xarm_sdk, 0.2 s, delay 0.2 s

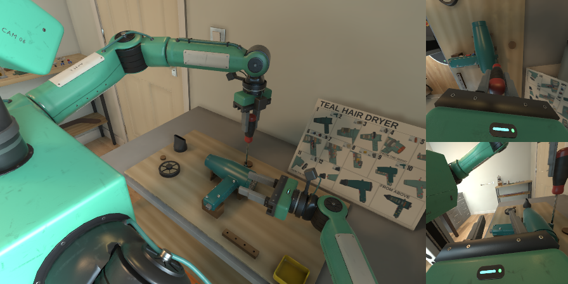R 471 -176 176, -17 99 0, 99 17 -1, 56. L 630 -72 242, 0 -1 -100, 95 -31 0, 29. Base. Camera 39 -394 651, 64 51 -58, 63 -77 2
right.set_servo_cartesian([470.8, -175.8, 176.1, -77.2, -89.5, -2.9])
right.set_gripper_position(435)
left.set_servo_cartesian([630.3, -72.4, 242.5, 179.8, 0.6, 72.2])
left.set_gripper_position(222)
base.move(0.0, 0.0, 0.0)

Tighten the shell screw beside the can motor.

right.set_servo_cartesian([471.0, -175.5, 176.2, -69.1, -89.5, -11.0])
left.set_servo_cartesian([632.2, -73.1, 240.5, 179.6, 0.5, 19.5])
left.set_gripper_position(1)
base.move(-0.1, 0.2, 0.0)
